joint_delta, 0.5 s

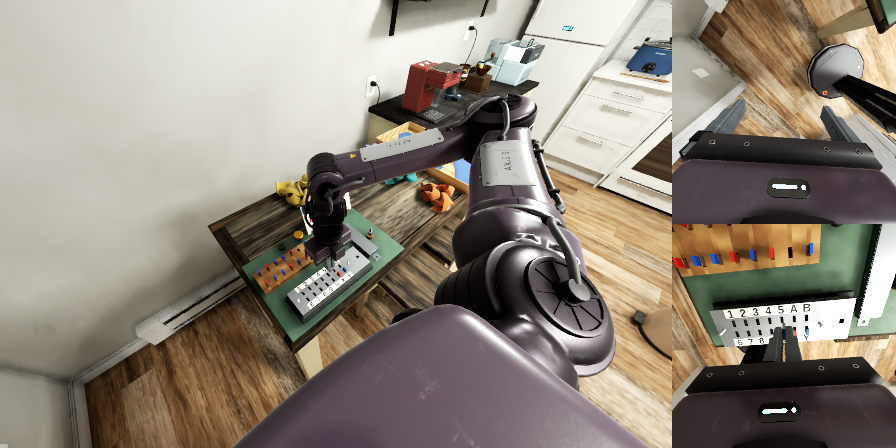R joints 103 65 -118 121 -73 -3 145, 386 -274 107, 0 0 -100, -2 -100 0, 4. L joints 155 37 -143 102 -76 44 88, 468 275 367, 0 0 -100, -74 -67 0, 110. Torso joints 838. Base. Head -42 48. Camera 114 -53 658, 50 -45 -74, -67 -75 0

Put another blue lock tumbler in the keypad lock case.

R455503478509543452499496 L495505500506506492507500 T506 B500500500
